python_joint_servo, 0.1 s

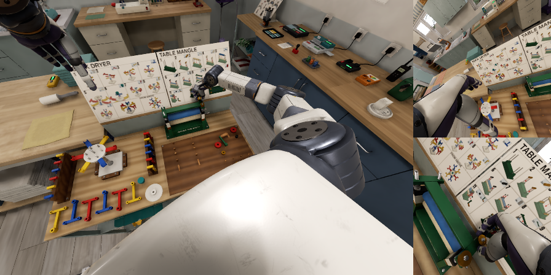R joints 42 55 -47 77 58 -49 11, 638 -413 210, 0 0 -100, 100 9 0, 19, tips 6 28 124, 24 58 124, 7 65 125, -10 42 56, -22 42 51. L joints 105 18 -78 94 69 -96 73, 563 -4 569, 0 0 -100, -100 0 0, 96, tips 15 12 123, 21 -106 124, 4 -106 125, -13 -107 122, -28 -104 102. Torso joints 910. Base. Head -39 57. Camera 104 -42 782, 42 -34 -84, -63 -78 0
right.servo_j([0.737, 0.952, -0.823, 1.341, 1.020, -0.848, 0.189])
right.gripper.move(0.019)
right.move_thumb(0.006, 0.028, 0.124)
right.move_index(0.024, 0.058, 0.124)
right.move_middle(0.007, 0.065, 0.125)
right.move_ring(-0.010, 0.042, 0.056)
right.move_little(-0.022, 0.042, 0.051)
left.servo_j([1.833, 0.308, -1.358, 1.643, 1.212, -1.681, 1.276])
left.gripper.move(0.096)
left.move_thumb(0.015, 0.012, 0.123)
left.move_index(0.021, -0.106, 0.124)
left.move_middle(0.004, -0.106, 0.125)
left.move_ring(-0.013, -0.107, 0.122)
left.move_little(-0.028, -0.104, 0.102)
torso.move(0.910)
base.move(0.000, 0.000, 0.000)
head.move(-0.676, 0.999)

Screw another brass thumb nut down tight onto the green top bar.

right.servo_j([0.739, 0.953, -0.822, 1.337, 1.018, -0.851, 0.191])
right.gripper.move(0.028)
right.move_thumb(0.009, 0.023, 0.124)
right.move_index(0.024, 0.067, 0.124)
right.move_middle(0.007, 0.071, 0.125)
right.move_ring(-0.010, 0.041, 0.059)
right.move_little(-0.021, 0.041, 0.052)
head.move(-0.678, 0.998)
